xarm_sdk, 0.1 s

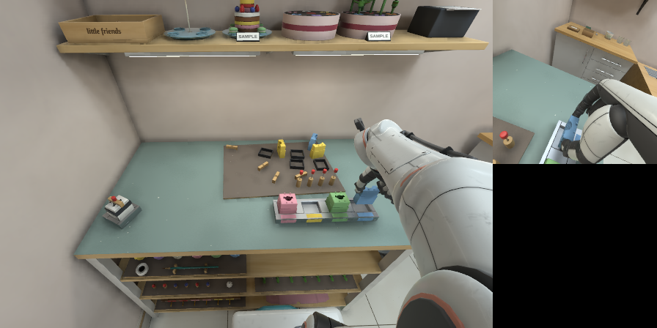R 460 -266 119, 28 4 -96, -2 -100 -5, 30, tips 21 31 176, 22 101 178, 9 64 89, -15 61 79, -31 59 72. Base. Camera 24 153 621, 75 -3 -66, -3 -100 0
arm.set_servo_cartesian([460.0, -265.9, 118.6, -177.0, -16.4, -1.9])
arm.set_gripper_position(188)
arm.move_thumb(20.9, 31.2, 176.2)
arm.move_index(21.9, 100.8, 177.8)
arm.move_middle(9.2, 64.4, 88.6)
arm.move_ring(-14.7, 61.0, 79.2)
arm.move_little(-31.1, 59.5, 72.4)
base.move(0.0, 0.0, 0.0)

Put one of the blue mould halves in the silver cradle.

arm.set_servo_cartesian([446.9, -268.6, 108.4, -177.3, -16.0, -1.0])
arm.set_gripper_position(91)
arm.move_thumb(22.2, 48.5, 173.4)
arm.move_index(23.8, 83.9, 173.9)
arm.move_middle(9.2, 64.4, 88.5)
arm.move_ring(-15.1, 61.6, 78.7)
arm.move_little(-30.3, 59.1, 72.8)
base.move(-0.2, 0.1, 0.0)
